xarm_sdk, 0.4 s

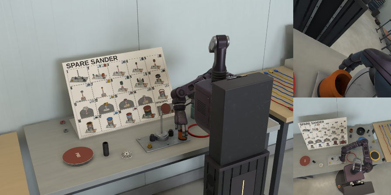R 247 55 45, 1 0 -100, -94 35 -1, 59, tips 12 3 104, 20 75 105, 5 75 105, -8 34 52, -18 33 48. Base. Camera -1074 844 952, 83 -37 -42, -42 -91 -4
arm.set_servo_cartesian([247.1, 55.3, 45.3, -179.6, 0.1, -110.7])
arm.set_gripper_position(618)
arm.move_thumb(12.3, 3.4, 104.2)
arm.move_index(19.8, 74.7, 105.4)
arm.move_middle(5.3, 74.5, 105.0)
arm.move_ring(-8.4, 34.3, 52.3)
arm.move_little(-18.4, 33.5, 48.1)
base.move(0.0, 0.0, 0.0)

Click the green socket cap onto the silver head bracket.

arm.set_servo_cartesian([291.2, 30.5, 84.3, -179.7, 0.3, -118.9])
arm.set_gripper_position(616)
arm.move_thumb(12.4, 3.5, 104.1)
arm.move_index(19.7, 75.5, 105.4)
arm.move_middle(5.3, 74.3, 105.0)
arm.move_ring(-8.3, 34.1, 55.3)
arm.move_little(-18.2, 33.7, 48.7)
base.move(0.0, -0.2, 0.0)
